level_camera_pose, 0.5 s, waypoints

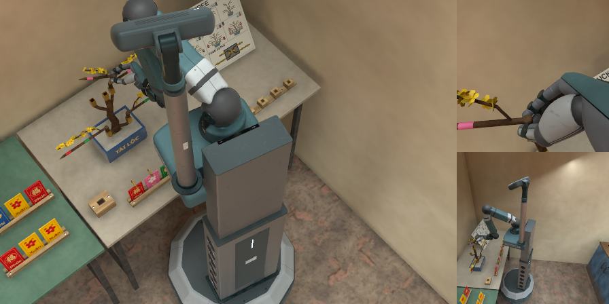R -397 1794 1277, -93 37 4, 3 -4 100, 8, tips 16 35 125, 21 57 126, 4 59 126. Base. Camera 2172, 0 88 48, 100 1 0
R401948569407537504503496600008t500500500i500500500m500500500 B500500500

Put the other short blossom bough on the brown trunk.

R379955562431570483476501597000t501514495i499492497m499496498
